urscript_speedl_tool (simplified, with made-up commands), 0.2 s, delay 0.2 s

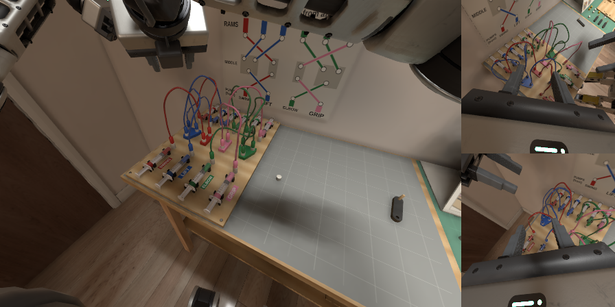R -112 92 355, -23 63 74, 96 0 30, 50. L -190 91 477, 76 65 3, 4 0 -100, 51. Base. Head 13 43. Camera 378, 0 68 73, 100 0 0

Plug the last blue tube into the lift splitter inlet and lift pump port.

halt
